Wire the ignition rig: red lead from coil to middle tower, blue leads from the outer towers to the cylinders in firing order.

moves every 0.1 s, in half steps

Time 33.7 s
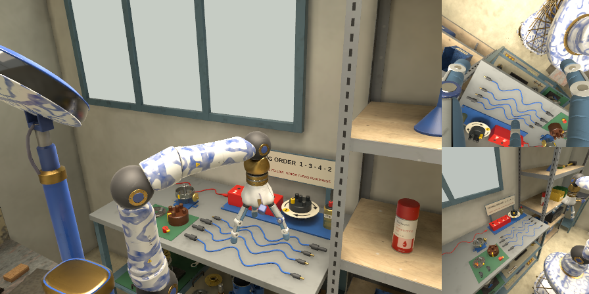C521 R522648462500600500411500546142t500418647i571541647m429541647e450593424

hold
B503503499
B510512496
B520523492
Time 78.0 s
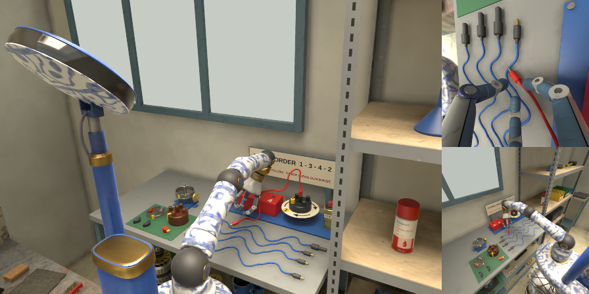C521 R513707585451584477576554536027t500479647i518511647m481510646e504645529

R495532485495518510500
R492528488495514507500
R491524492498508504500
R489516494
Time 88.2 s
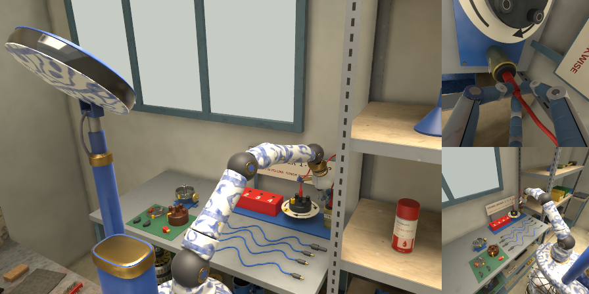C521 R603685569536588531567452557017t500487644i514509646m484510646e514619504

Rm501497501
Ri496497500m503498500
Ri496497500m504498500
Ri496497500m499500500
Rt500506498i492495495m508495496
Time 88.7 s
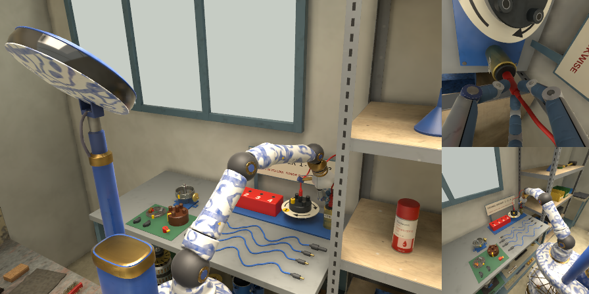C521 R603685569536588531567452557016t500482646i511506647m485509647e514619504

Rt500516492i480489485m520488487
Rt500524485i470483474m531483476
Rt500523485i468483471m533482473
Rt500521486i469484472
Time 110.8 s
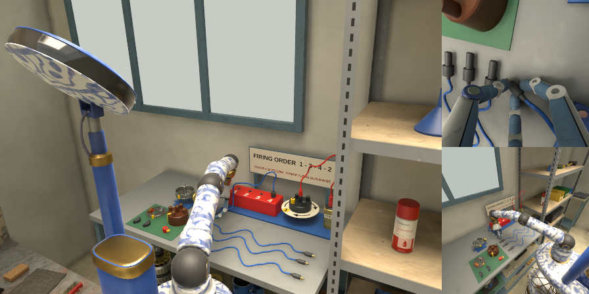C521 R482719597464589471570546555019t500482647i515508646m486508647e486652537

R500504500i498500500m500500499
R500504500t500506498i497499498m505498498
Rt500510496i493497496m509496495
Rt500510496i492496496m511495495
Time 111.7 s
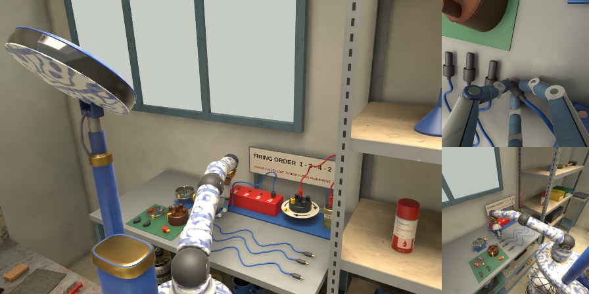C521 R482718597464589471570546555014t500485646i514507646m488507646e486652537

R503458497506500498500i487494493
R506444495509498495500t500509496e483446483
R515426493514496488500e478426472
R525412489520496483500e479404457
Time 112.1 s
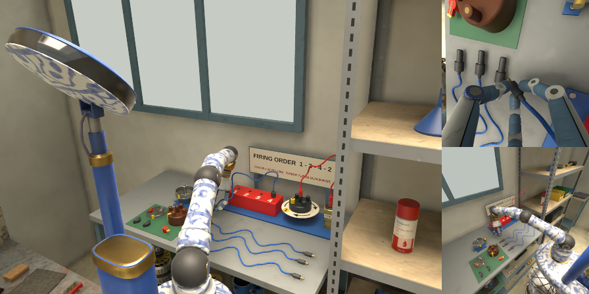C521 R483707597468592476571539558013t500485646i513507646m487506646e484641533

R544402478525494481500e479390439
R564404471530494477500m514493492e481388424
R580418465532492472500
R594434458532492470500
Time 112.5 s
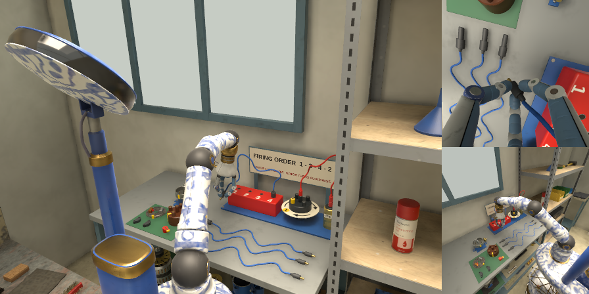C521 R496688592485599496572514568013t500485646i513507646m488506646e480618517

R603452453533492468500
R608468451533492468500
R611482451532492467500
R613492453534492466500
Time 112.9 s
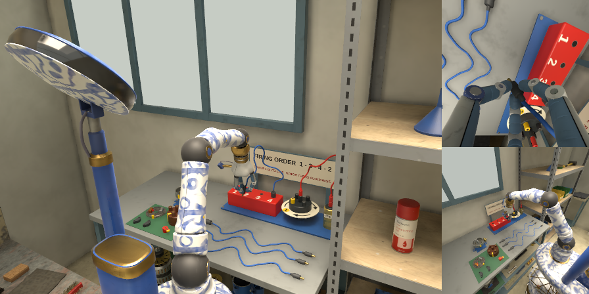C521 R516681584504598517569485571013t500485646i513507646m488506646e480603498

R611498451532492467500i486495493
R613504453529492467500
R614506454528494468500
R615508456525494471500
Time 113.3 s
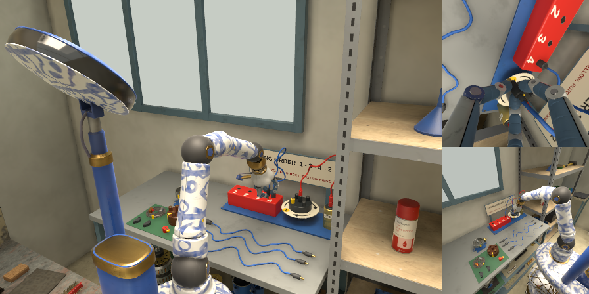C521 R544681574527586543555450567013t500485646i513507646m488506646e483597485

R618506459520496477500
R620506465514498483500
R620506473
R617506483
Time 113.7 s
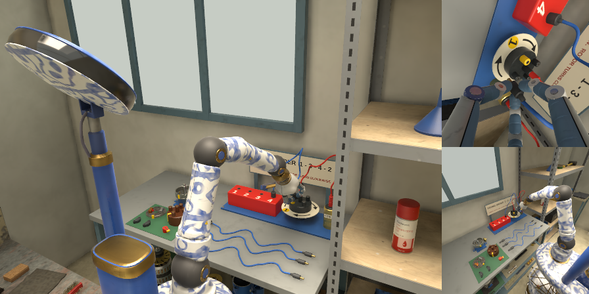C521 R570682566536577552547437562013t500485646i513507646m488506646e493598483

R600506511i486496493m514494492
R582506537
R561504555
R548500559
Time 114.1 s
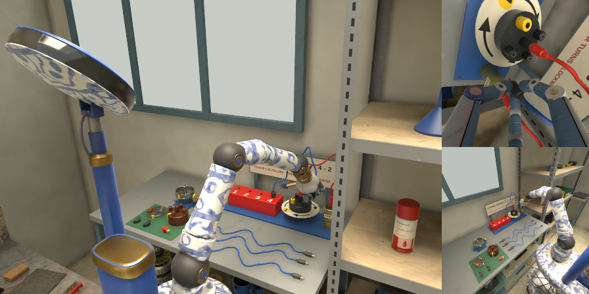C521 R588683572535578552547437562013t500486646i513507646m488507646e505607492

R536498554
R526496549
R510496542
R492496533
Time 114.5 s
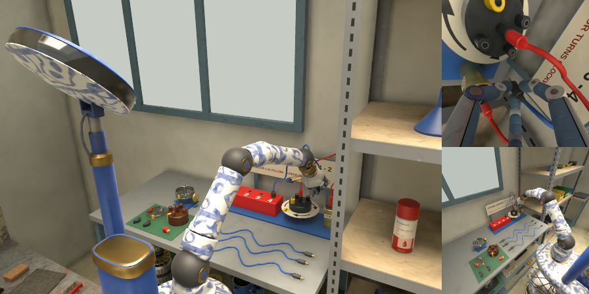C521 R594683583535578552548437562013t500486646i513507646m488507646e510614500

R479496521500500497500
R474498512
R481498506502500499500t500510495i488493493m514492492
hold
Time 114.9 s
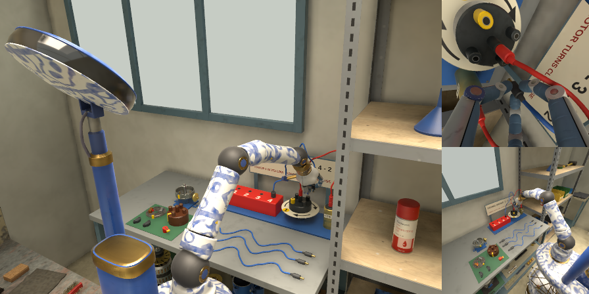C521 R589682586536577552547436561013t500486646i513507646m488507646e507613501

hold
hold
R500500500
R500500500495500504500
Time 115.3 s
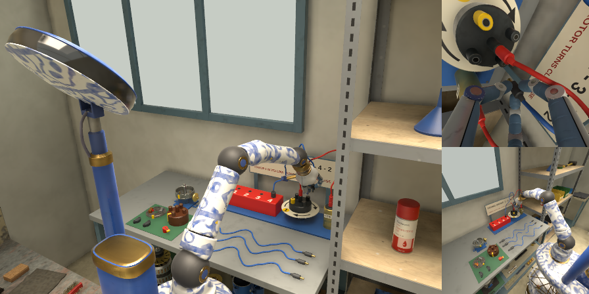C521 R589682586536577553547436561013t500486646i513507645m488506646e507613501

R503500500485498507500
R503500500479498510500
R503500500
hold
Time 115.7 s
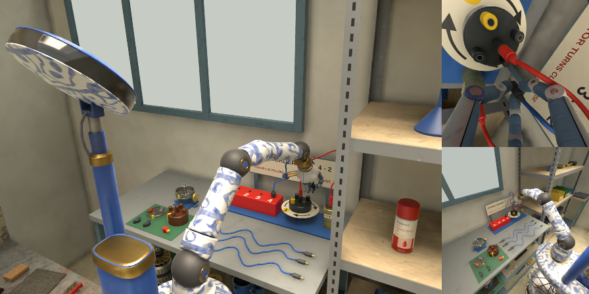C521 R590683586532584545549445568013t500486646i513506645m488506646e509617505

hold
hold
R500500500498500501500
hold
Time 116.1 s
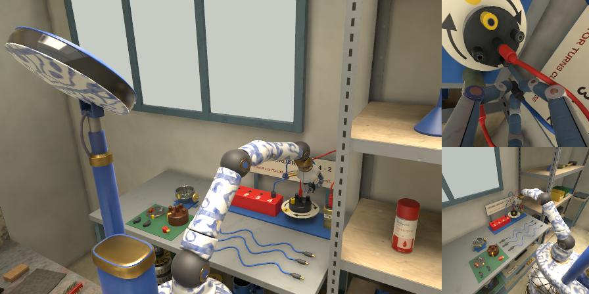C521 R590682586531584544549446568013t500486646i513506645m488506646e509617505

hold
hold
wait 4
R493502504t500512494i485493492m516491491
R485504507500502503500t500517490i479489486m522488485
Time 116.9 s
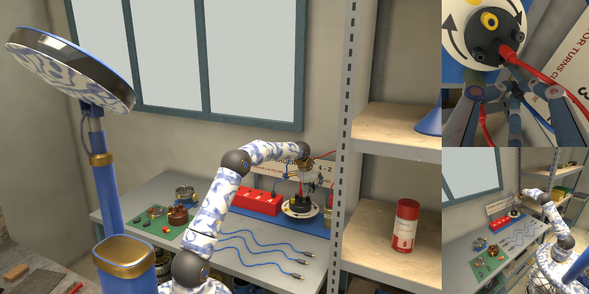C521 R589683586531584544550446568013t500486646i513506645m488506646e509617505

R481508509t500518490i478489486m523487484
R481512509
R484514506
R488512505i478488486
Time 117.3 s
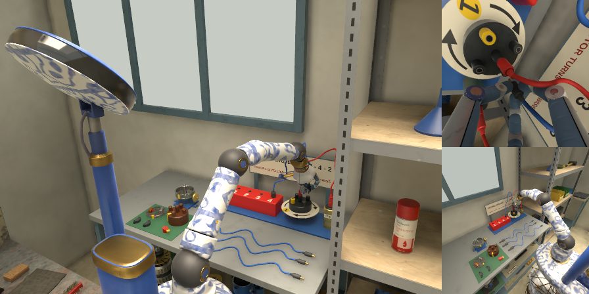C521 R586684588530585544551447567012t500487645i513507645m488506646e507617506

R494510502e491502508
R497508500
hold
R502502499
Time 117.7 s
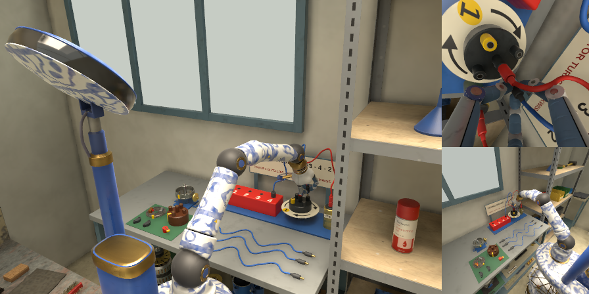C521 R584686588530585544551447567011t500487645i513507645m488506646e506617507

hold
hold
hold
R502504499
R502506499
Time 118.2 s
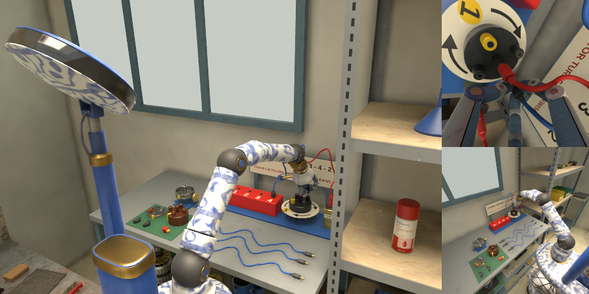C521 R585686588530585544551447567011t500487645i513507645m488506646e506617507

R502510499
R500512500
R500514500
R502512499
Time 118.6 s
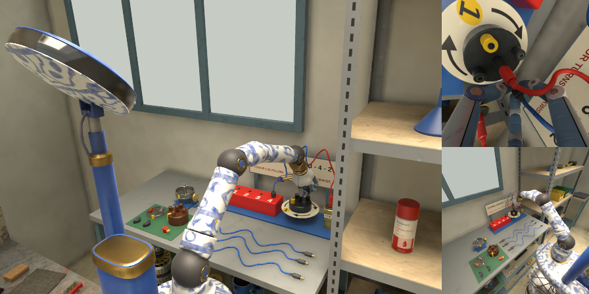C521 R585688588530585544551447567011t500487645i513507645m488506646e507617507

R502512499
hold
R500510500
hold
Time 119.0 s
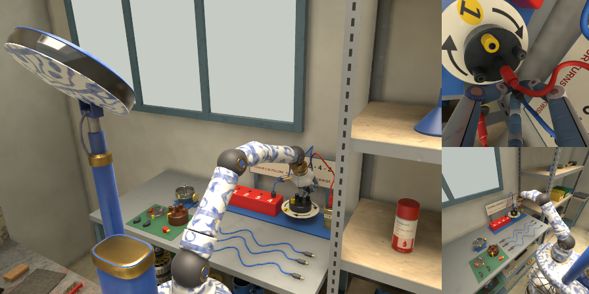C521 R585688588531584544551446567011t500488645i513507645m488507646e507617507

hold
R500506500
R500502500
R501502502
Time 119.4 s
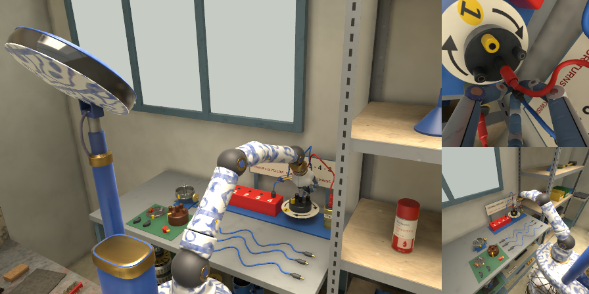C521 R585688588530585544551447567011t500488645i513507645m488507646e506617507

R503504503
R500504503
R496504501
R496504498
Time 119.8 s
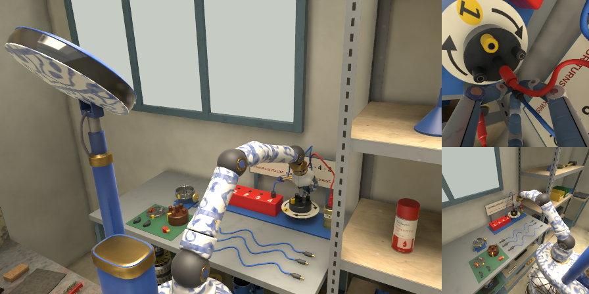C521 R585688588530585544551447567011t500487645i513507645m488507646e506617507

R497504497
R500504494
R503502495
R506502498
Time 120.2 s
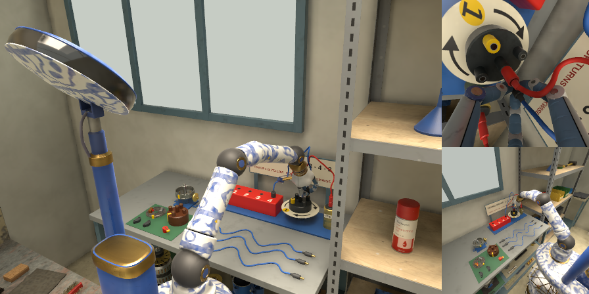C521 R585688587530585544551447567011t500488645i513507645m488506646e506617507

R507502502
R504502505
R501504504
R498504501
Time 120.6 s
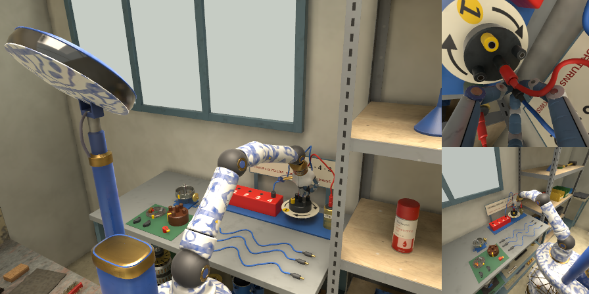C521 R585688588530585544551447568011t500487645i513507645m488506646e507618507

R499506498
R500508500
R500510500
hold
